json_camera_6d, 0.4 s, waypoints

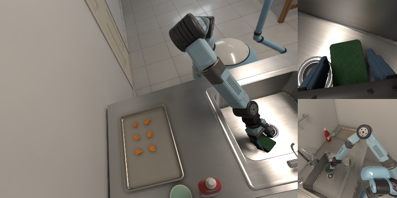R 586 215 837, 60 75 27, -72 65 -22, 78. Camera 1703, -24 -54 -81
{"arm": {"position": [0.586, 0.215, 0.837], "rotation": [0.340, 0.064, -0.938, -0.724, 0.655, -0.218], "gripper": 0.078}}

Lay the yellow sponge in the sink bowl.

{"arm": {"position": [0.553, 0.158, 0.790], "rotation": [0.341, 0.064, -0.938, -0.724, 0.654, -0.219], "gripper": 0.094}}
